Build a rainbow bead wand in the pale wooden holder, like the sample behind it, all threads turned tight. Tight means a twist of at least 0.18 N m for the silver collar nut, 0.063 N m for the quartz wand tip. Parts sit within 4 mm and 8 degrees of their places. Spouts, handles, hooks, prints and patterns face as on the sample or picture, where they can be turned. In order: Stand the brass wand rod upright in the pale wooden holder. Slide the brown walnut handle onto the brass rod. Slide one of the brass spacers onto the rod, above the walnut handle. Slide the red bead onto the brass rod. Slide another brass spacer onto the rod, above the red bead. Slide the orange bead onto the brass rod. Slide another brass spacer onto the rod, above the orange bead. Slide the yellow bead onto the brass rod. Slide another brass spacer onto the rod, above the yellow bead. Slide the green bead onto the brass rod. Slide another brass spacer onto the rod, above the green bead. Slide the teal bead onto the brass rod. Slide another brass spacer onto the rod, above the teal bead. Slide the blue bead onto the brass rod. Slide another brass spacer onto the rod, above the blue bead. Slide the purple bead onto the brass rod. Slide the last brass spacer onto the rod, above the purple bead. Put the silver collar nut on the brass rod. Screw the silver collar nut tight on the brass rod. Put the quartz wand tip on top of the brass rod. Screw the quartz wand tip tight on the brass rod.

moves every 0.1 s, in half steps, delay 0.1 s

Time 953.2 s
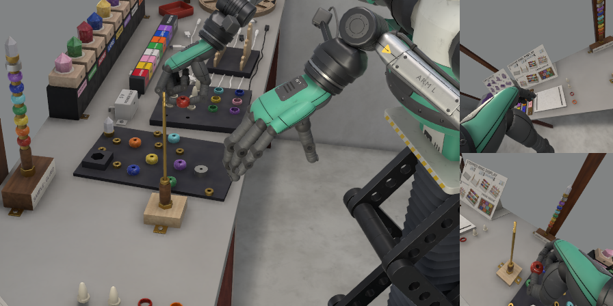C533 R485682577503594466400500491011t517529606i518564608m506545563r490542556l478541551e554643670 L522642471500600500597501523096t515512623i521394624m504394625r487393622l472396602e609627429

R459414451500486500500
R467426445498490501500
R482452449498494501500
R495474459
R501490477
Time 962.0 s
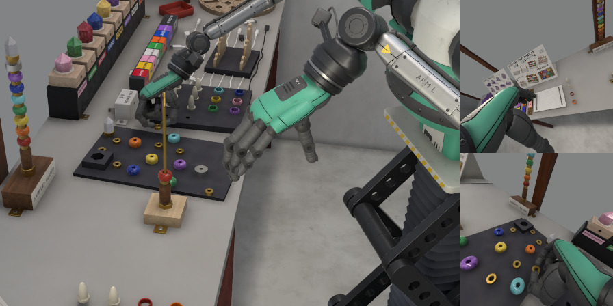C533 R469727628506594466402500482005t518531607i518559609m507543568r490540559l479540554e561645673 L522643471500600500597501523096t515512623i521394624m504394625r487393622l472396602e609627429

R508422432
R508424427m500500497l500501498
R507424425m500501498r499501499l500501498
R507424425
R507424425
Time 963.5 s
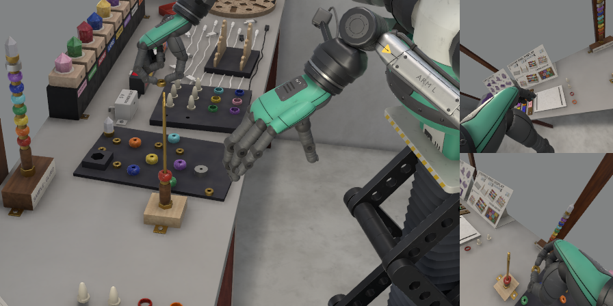C533 R476669572506594467402500482006t518531607i518559609m507545563r490543556l478542551e546641664 L522643471500600499597501523096t515512623i521394624m504394625r487393622l472396602e609627429

R507468442
R505484459
R503494480
R502498493498500501500
hold
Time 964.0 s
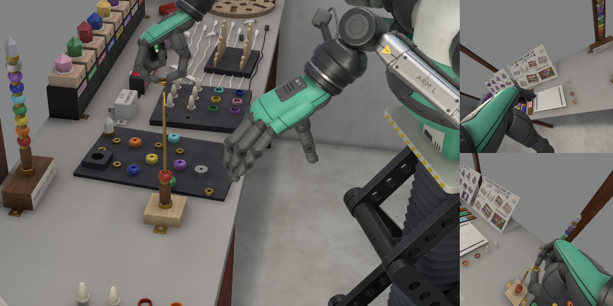C533 R478663561506594467402500483006t518531607i518559609m507545563r490543556l478542551e537642655 L522643471500600500597501523096t515512623i521394624m504394625r487393622l472396602e609627429

hold
R500500500
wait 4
R501500502
hold
hold
R500500500
hold
hold
R501500492
R501500484
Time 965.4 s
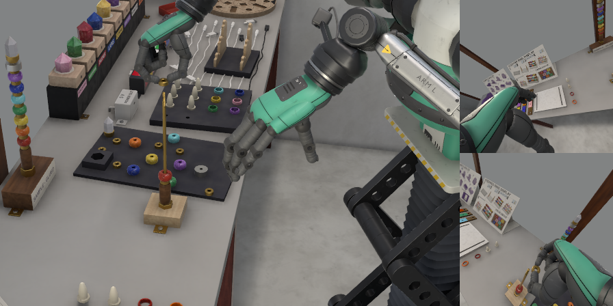C533 R478663561506594466402500482006t518531607i518559609m507545563r490543556l478542551e538642655 L522643471500600500597501523096t515512623i521394624m504394625r487393622l472396602e609627429

R501500482
R499502486
R501506492
R500512497
R500514500
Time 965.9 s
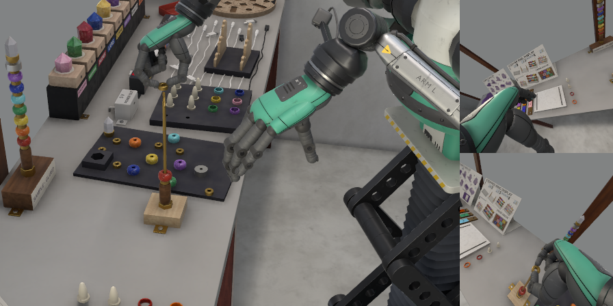C533 R478664558506594466402500482006t518531607i518559609m507545563r490543556l478542551e536643653 L522643471500600500597501523096t515512623i521394624m504394625r487393622l472396602e609627429

R500518500
R500524500e504500505
R500532500
R500552500500500500500
R501578502
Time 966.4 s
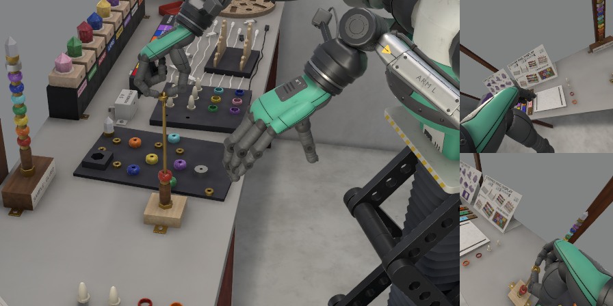C533 R478670558506594466402500482006t518531607i518559609m507545563r490543556l478542551e537644653 L522643471500600500597501523096t515512623i521394624m504394625r487393622l472396602e609627429

R501592502
R500596500t500504497i501492495
R500598500t500502498i501494496
R500598500m500499502r500499501l500499502
R500588500t499502498m500499503r500499502e508524497
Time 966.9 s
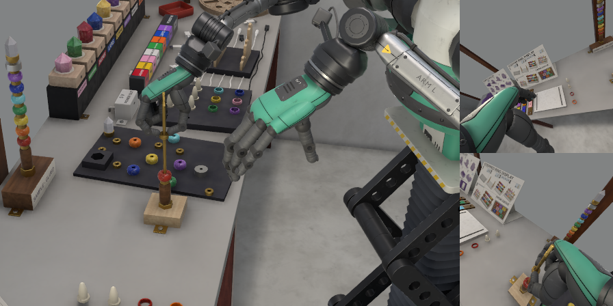C533 R478693558506594466402500482006t518531608i518559609m507545563r490543556l478542551e540652654 L522643471500600500597501523096t515512623i521394624m504394625r487393622l472396602e609627429

R500578500r500499503l501499502
R500556500i501495497m500500502
R501534502
R501514502
hold
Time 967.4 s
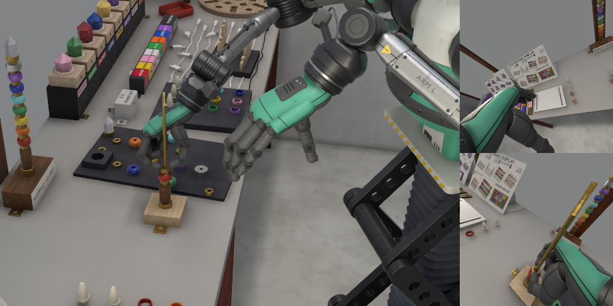C533 R478710558506594466402500482005t518531608i519558608m507544566r490542559l479541553e542657653 L522643471500600500597501523096t515512623i521394624m504394625r487393622l472396602e609627429

R500502500
hold
Rl500500501
Rt500503498i501494497
Rt500502499i501496498l500500499
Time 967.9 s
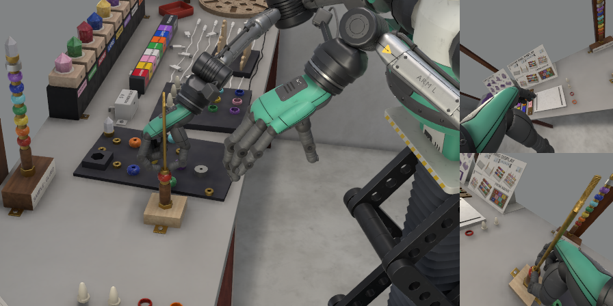C533 R478710558506594466402500482005t518531607i519559608m507544566r490542559l479541553e542658653 L522643471500600500597501523096t515512623i521394624m504394625r487393622l472396602e609627429

R500500500t500501500i500499500l500500499
Rt500499500i500501500
R499498506t500498500i500502500
R498498511t500497500i500503500
R496496525t499496500i499506500m500500501r500500501l501500501
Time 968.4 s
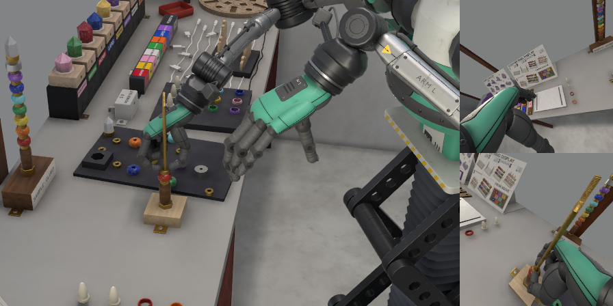C533 R478710558506594466402500482007t518530607i519560608m507544566r490542559l478541553e542657653 L522643471500600500597501523096t515512623i521394624m504394625r487393622l472396602e609627429

R492500543t498492500i498510499m500499504r500498503l500500503
R483510572500498500500t498490500i498512499m500500505r500498503
R476520592500496500500t499494499m500500505r500498503l500500503
R470528604500496500500i499504500m500500504r500500502
R467534604500496500500r500500502l500500502
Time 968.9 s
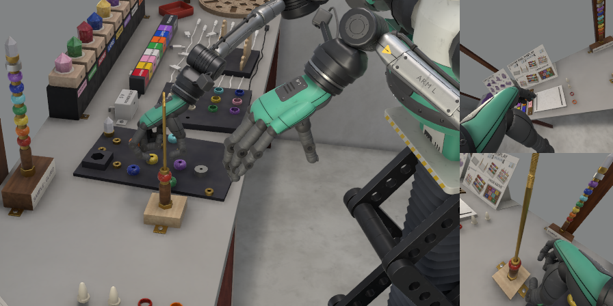C533 R474712572506594467402500481024t516520607i517573608m507544571r490540562l478540556e547654660 L522643471500600500597501523096t515512623i521394624m504394625r487393622l472396602e609627429

R465538605500494500500r500500502
R465536605500494500500r500500502
R466536606500494500500l501499502
R468538605e504494505
R469538600500496500500l500499501
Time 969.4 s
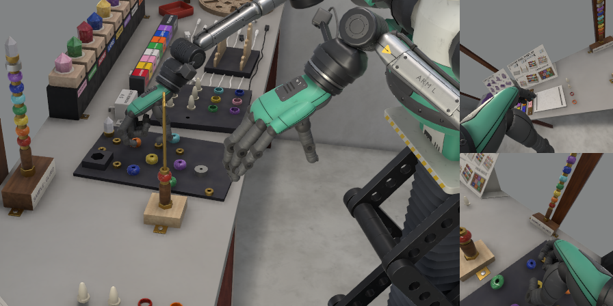C533 R465722599508594467403500476024t516520606i516574608m507543574r490540565l478540558e552650666 L522643471500600500597501523096t515512623i521394624m504394625r487393622l472396602e609627429

R472536590501496502500
R480530567
R488522541
R494510519l501500500
hold
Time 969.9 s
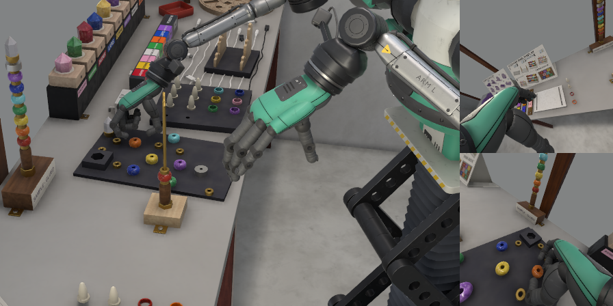C533 R459730619509594467403500474024t516520606i516574608m507543574r490540566l478539559e552653665 L522643471500600500597501523096t515512623i521394624m504394625r487393622l472396602e609627429

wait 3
R500500500
hold
hold
R496512498i500499500
R492526499t501504500i501495500
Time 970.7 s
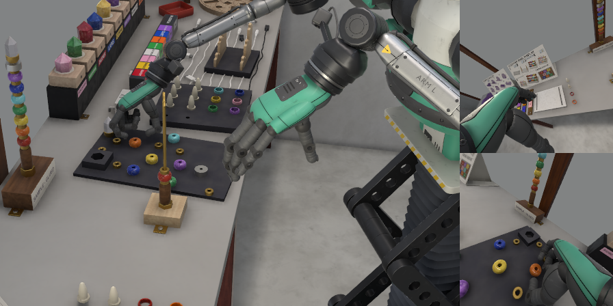C533 R458730620509594467403500474024t516520606i516574608m507544574r490540566l479539559e551653664 L522643471500600500597501523096t515512623i521394624m504394625r487393622l472396602e609627429

R493528500
R497520500i501495500
R500510500500500500500t500503500i500495500
R500504500i500495500
Rt500502500i500495500
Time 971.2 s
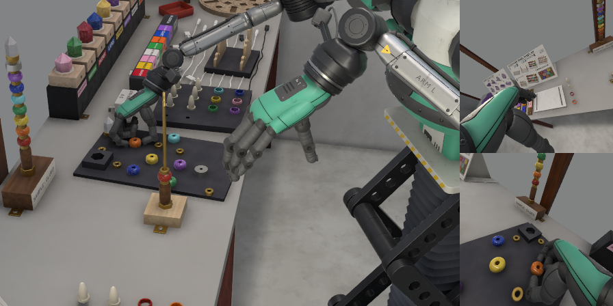C533 R457736619509594467403500474016t517525606i517567608m507543574r490540566l479539559e550657661 L522643471500600500597501523096t515512623i521394624m504394625r487393622l472396602e609627429

Rt500503500i500495500
Ri500499500
Rt500501499i500498499
Rt500503498i501496497m500500498r500501498l500500498
R500498500t500505498i501494497m500500497r500500497
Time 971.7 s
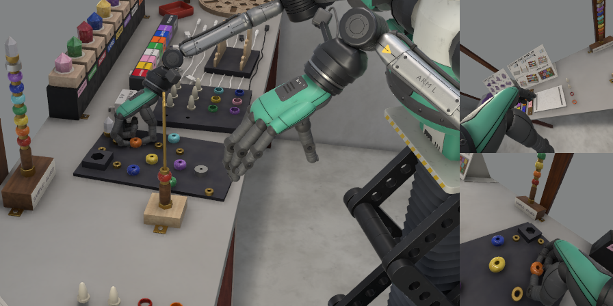C533 R457736619509594467403500474013t517526607i518564608m507544574r490540566l479539559e550657661 L522643471500600500597501523096t515512623i521394624m504394625r487393622l472396602e609627429

R500484500m500500497r500500497l501500497
R500464497t501505499i501493498m500500497r500500497
R507440482m500500497r500500497l501500498
R514422465500502500500m500500497r500500497l500500498
R519414449m500500497r500500497l500500498
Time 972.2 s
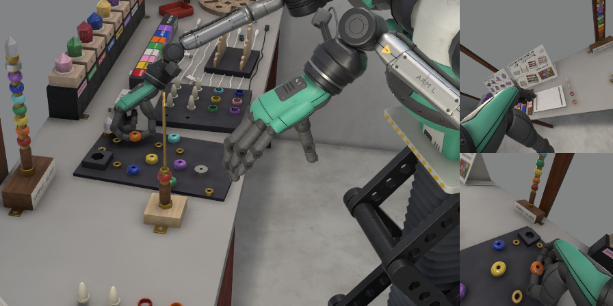C533 R458727617509594467403500474011t518528607i518564608m507544569r491540561l479539555e552651665 L522643471500600500597500523096t515512623i521394624m504394625r487393622l472396602e609627429

R524414438500504500500
R525414432m500500497r500501498l500501498
R525414432499504498500
R525414432e495474504
R525416432499502498500t499504498m500501498r499501499l500501499
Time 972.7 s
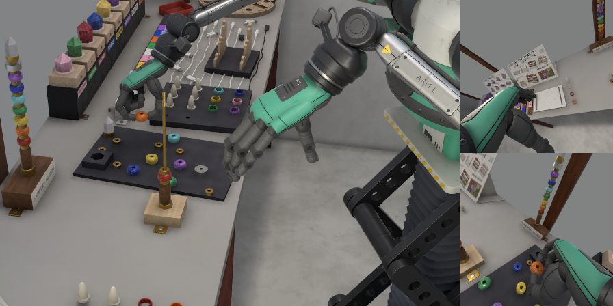C533 R464705601507594467403500477011t518528607i518564608m507544565r491540558l479540553e553643669 L522643471500600500597500523096t515512623i521394624m504394625r487393622l472396602e609627429

R526416431499502498500
R526416431499504498500
R524414431r500501499l500501499
R525414432500502500500
R525414432500502500500
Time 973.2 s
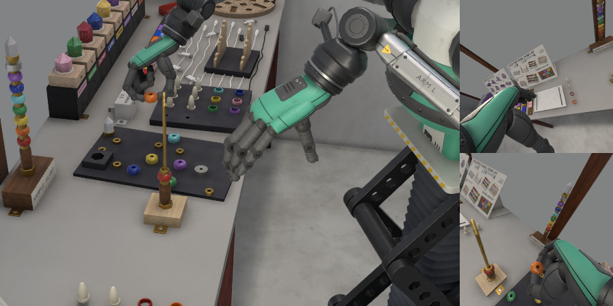C533 R471683584507594467402500480011t517528607i518564608m507545563r490542557l478542551e549640667 L522643471500600500597501523096t515512623i521394624m504394625r487393622l472396602e609627429

R525418432500502500500
R522428429500502500500
R521440430500502500500e458490464
R516462441
R509480459
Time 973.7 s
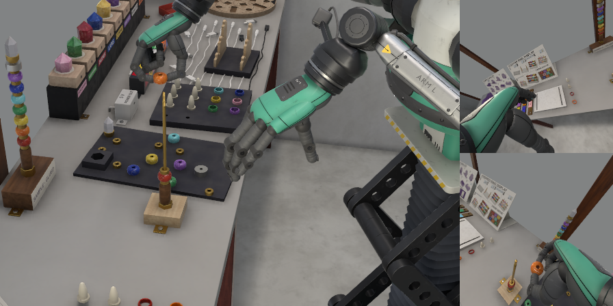C533 R477665566506594467402500482011t517528607i518564608m507545563r490542556l478542551e540638659 L522643471500600500597501523096t515512623i521394624m504394625r487393622l472396602e609627429

R503494478499500498500
R501498492
hold
hold
hold
hold
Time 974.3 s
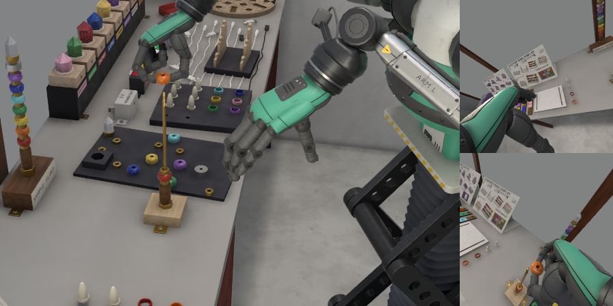C533 R478664562506594466402500482011t517528607i518564608m507545563r490542556l478542551e538638657 L522643471500600500597501523096t515512623i521394624m504394625r487393622l472396602e609627429

hold
R501500492
R504500482
R505502479
R504504482
R502508489
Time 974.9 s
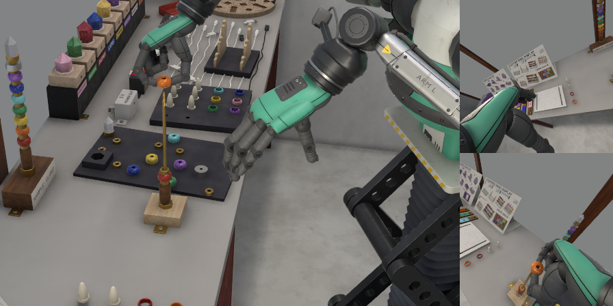C533 R478664559506594466402500482011t517528607i518564608m507545563r490542556l478542551e537639655 L522643471500600500597501523096t515512623i521394624m504394625r487393622l472396602e609627429

R501512494
R500514500
R501516502
R500520500
R500530500
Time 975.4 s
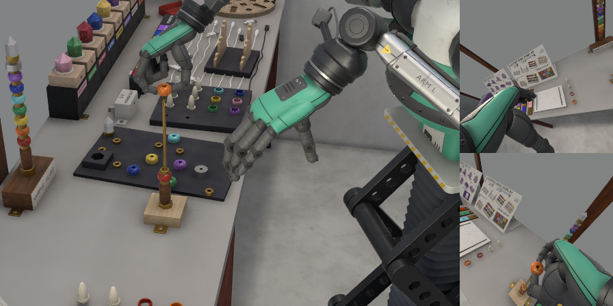C533 R479668558506594466402500482011t517528607i518564608m507545563r490542556l478542551e536640654 L522643471500600500597501523096t515512623i521394624m504394625r487393622l472396602e609627429

R500552500
R500574500
R500588500e511524505
R500592500e510524503
R501594502e510528500
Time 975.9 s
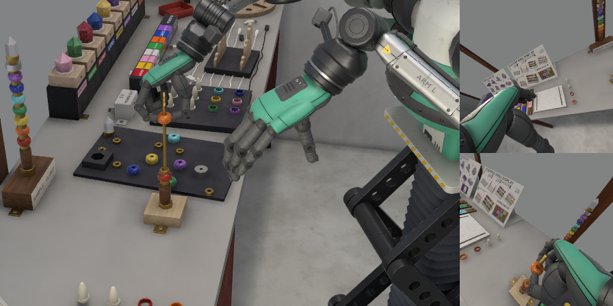C533 R478687558506594466402500482011t517528607i518564608m507545563r490542556l478542551e539646655 L522643471500600500597501523096t515512623i521394624m504394625r487393622l472396602e609627429

R500594500e508532497
R500584500e506528495
R502574499
R500552500
R500532500
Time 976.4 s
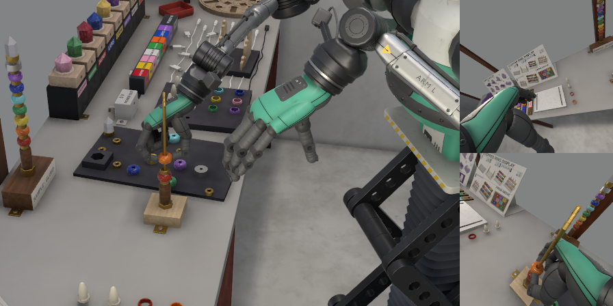C533 R479706558507594466402501482011t517528607i518564608m507545563r490542556l478542551e540652654 L522642471500600500597501523096t515512623i521394624m504394625r487393622l472396602e609627429

R500514500
hold
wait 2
R501496502t500502499i500496498
Rt500500501i500499500
R500496503t500499500i500501500
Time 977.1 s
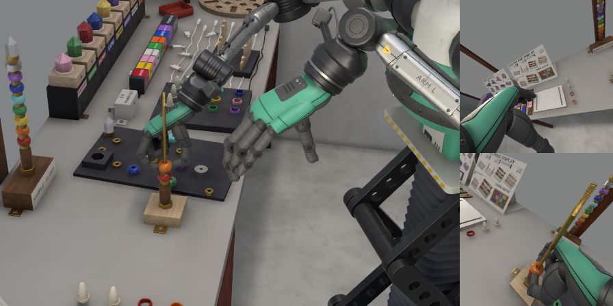C533 R479709558506594466402500482011t517528607i518564608m507545563r490542556l478542551e540654653 L522643471500600500597501523096t515512623i521394624m504394625r487393622l472396602e609627429

R499496508t500498500i500501500
R497496522t500498499i500502499
R499502536t500497499i500502499
R519522546t499494500i499506499m500499504r500499504l501498502
R541542546t499497500m500498507l500499503
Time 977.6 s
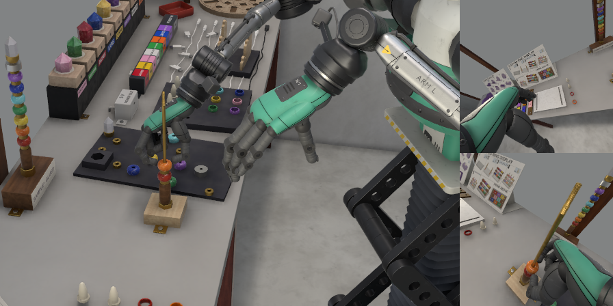C533 R478709562506594466402500482015t517525607i517567608m507545563r490542556l478542551e542653656 L522643471500600500597501523096t515512623i521394624m504394625r487393622l472396602e609627429

R561560540t500499500i500503500m500498507r500497504l501498505
R571568530m500500506r500499505l500499504
R577570523m500501504
R575564522m500501503r500501503l500500502
R559548516r500500502l500500502e523500515
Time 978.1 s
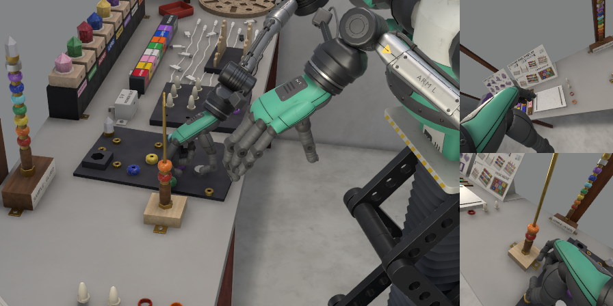C533 R493723571506594466402500483020t517522607i517572608m507543572r490540563l478540557e552654665 L522643471500600500597501523096t515512623i521394624m504394625r487393622l472396602e609627429

R538530512r500500502
R518512504
R508506501l501500501
hold
Rl500499501
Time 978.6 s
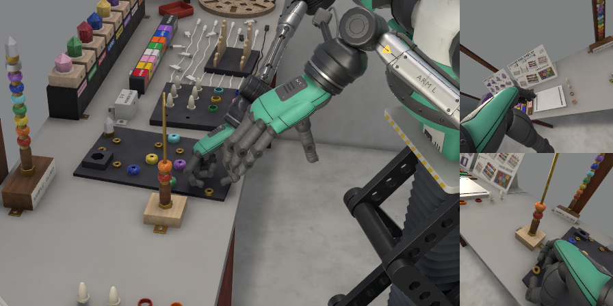C533 R502731574506594466402500483020t517522607i517571608m507544574r490540566l478540559e556654667 L522643471500600500597501523096t515512623i521394624m504394625r487393622l472396602e609627429

hold
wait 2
R494510502t500505500i500495500
R490520503
R494522502i500495500
R497518500t501502500i501495500
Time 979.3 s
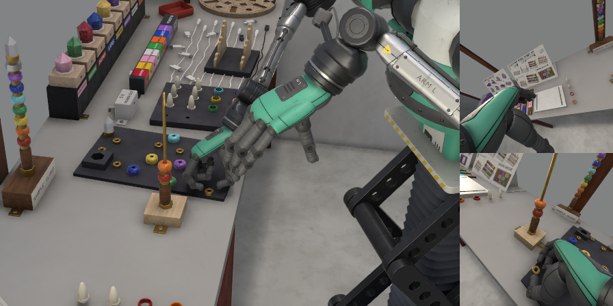C533 R501733574506594466402500482014t517526607i517567608m507544574r490540566l478539560e556655667 L522643471500600500597501523096t515512623i521394624m504394625r487393622l472396602e609627429

R500510500i501495500
Rt501502500i501495500
Rt500503500i500495500
Rt500504500i500495500
R500500500t500504500i501495500
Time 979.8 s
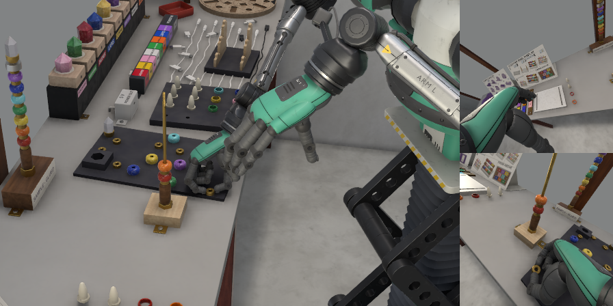C533 R501735574506594466402500482006t518530607i518559608m507543574r490540566l478539560e556656666 L522643471500600500597501523096t515512623i521394624m504394625r487393622l472396602e609627429

Rt500500499i500499499
Rt500502498i501497498m500500499r500501499l501501499
Rt500505497i501495496m500500497r500500497l501500497
Ri501494497l501500497
R500498500m500500497r500500497l501500497
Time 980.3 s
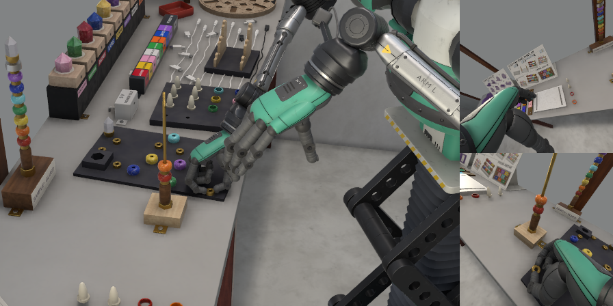C533 R501735574506594466402500483005t518531607i518560608m507544571r490540564l479539557e556656666 L522643471500600500597501523096t515512623i521394624m504394625r487393622l472396602e609627429

R500486500m500500497r500500497l501500497
R497468500i501493496m500500497r500500497
R492442499m500500497r500500497l500500498
R484420495
R475408493m500500497r500501497l500501498
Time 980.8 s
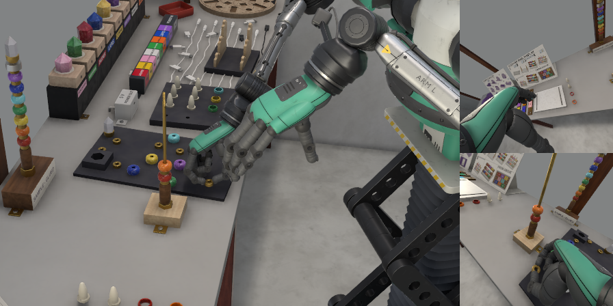C533 R500727574506594466402500483005t518532607i518560608m507544567r491540560l479539554e556653667 L522643471500600500597501523096t515512623i521394624m504394625r487393622l472396602e609627429

R469404491
R462402493m500500497l500501498
R461402491
R463402490m500501498r499501499l500501499
R463402490e477474492
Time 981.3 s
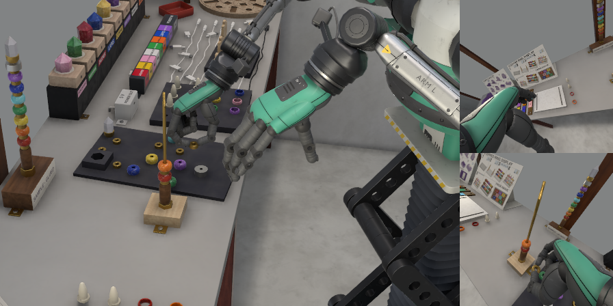C533 R491702572506594466402500483005t518532607i518560608m507544563r491541557l479541552e553646668 L522643471500600500597501523096t515512623i521394624m504394625r487393622l472396602e609627429

R464402492
R464402492r500502499
R464402492
R463404490
R469412478
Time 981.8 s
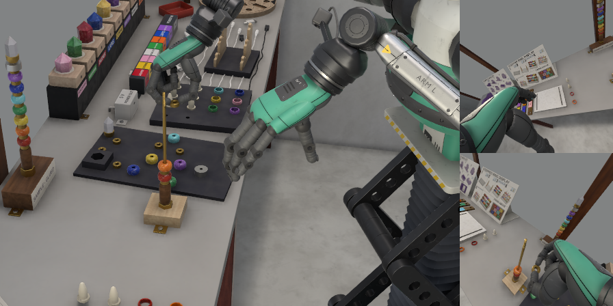C533 R481677570506594466402500482006t518532607i518560608m507545563r490543556l479541551e547641665 L522643471500600500597501523096t515512623i521394624m504394625r487393622l472396602e609627429

R478424467
R490452463
R496476468
R501492482
R501496494
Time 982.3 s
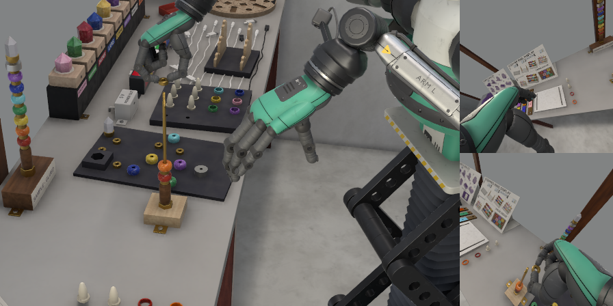C533 R478663561507594467402501482006t518532607i518560608m507545563r490543556l479541551e538639656 L522643471500600500597501523096t515512623i521394624m504394625r487393622l472396602e609627429

hold
R500500500
hold
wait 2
R501500492
R503500483
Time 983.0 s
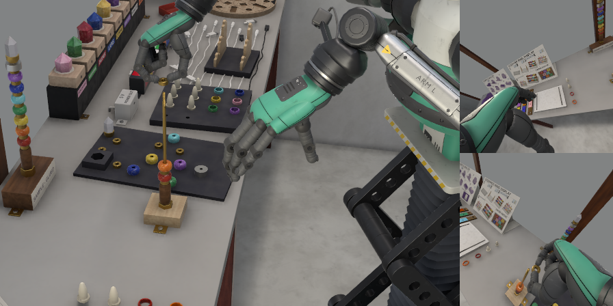C533 R478663561506594466402500482006t518532607i518560608m507545563r490543556l479541551e537639656 L522643471500600500597501523096t515512623i521394624m504394625r487393622l472396602e609627429

R501500482e490496490
R501502484
R501506492
R500510497
R500514500
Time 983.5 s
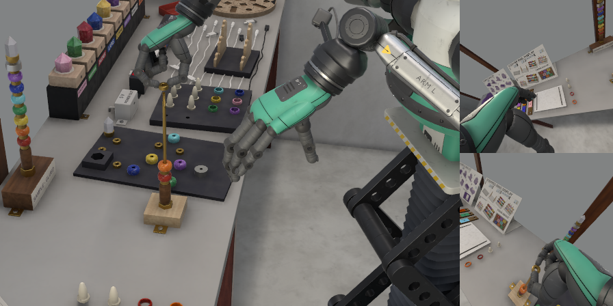C533 R478664558506594466402500482006t518532607i518560608m507545563r490543556l479541551e536639654 L522643471500600500597501523096t515512623i521394624m504394625r487393622l472396602e609627429

R500518500
R500526500
R501538502
R501562502
R500586500
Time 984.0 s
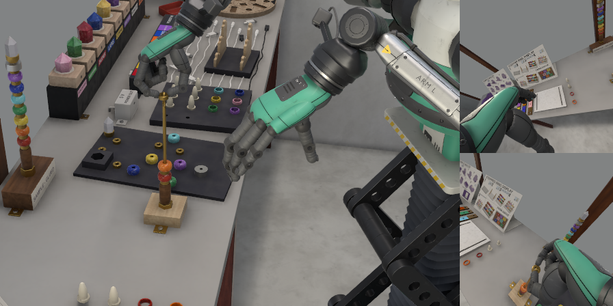C533 R478670558506594466402500482006t518532607i518560608m507545563r490543556l479541551e537641654 L522643471500600500597501523096t515512623i521394624m504394625r487393622l472396602e609627429

R500602500
R500604500e511528502
R500598500
R500588500
R503566500t498503497i502492495l500501500
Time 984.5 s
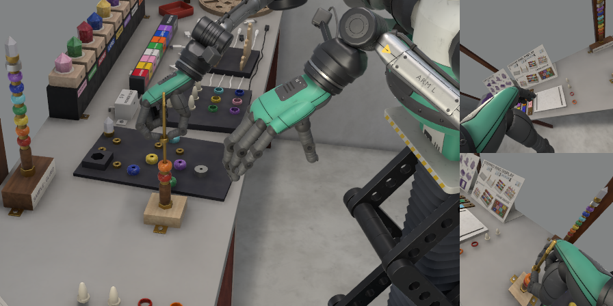C533 R478694558507594466402500482006t518532607i518560608m507545563r490543556l479541551e539649654 L522642471500600500597501523096t515512623i521394624m504394625r487393622l472396602e609627429

R501540502
R500518500
hold
hold
hold
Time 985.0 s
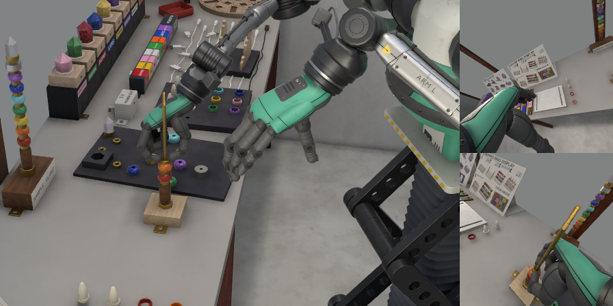C533 R478705558506594466402500482006t518532607i519560608m507545563r490543556l478542551e540653654 L522643471500600500597501523096t515512623i521394624m504394625r487393622l472396602e609627429

hold
hold
R498498501
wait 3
R500498500t499502499i500496498
R500496500t501500500i500499500
R500496503t500499500i500501500
R497496510t500498500i500502500
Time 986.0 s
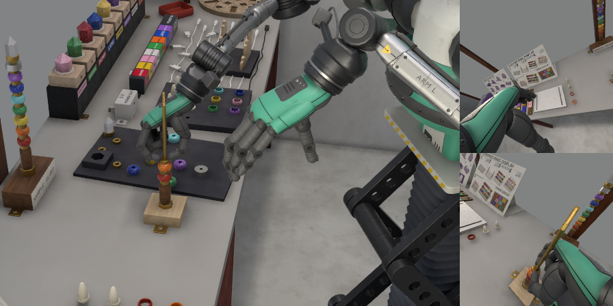C533 R478704558506594466402500482006t518532607i518560608m507545563r490543556l478542551e540652654 L522643471500600500597501523096t515512623i521394624m504394625r487393622l472396602e609627429

R497498522t500497501i500503500
R494502536t499494500i499507500m500499504r500499502l500499501
R492516560t498490499i498512499m500499506r500498506l501498505
R486532579i498511499m500500506r500499504l500499503
R485550591m500500506r500497504l501498505
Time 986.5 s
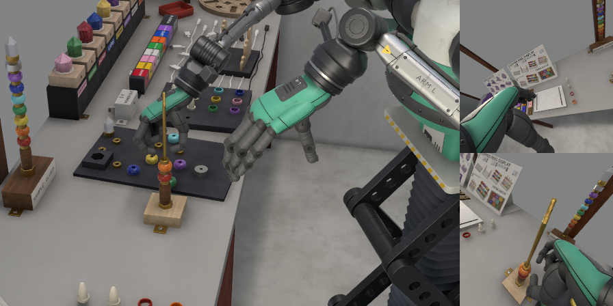C533 R477705565506594466402500482016t517524607i518568608m507544566r490542558l478541553e543651658 L522643471500600500597501523096t515512623i521394624m504394625r487393622l472396602e609627429

R483560592m499500506r500498504l500499504
R485566591e526490526
R483566589m500500502l500500502e521492519
R482562587r500501502e517496513
R486558582e511498509
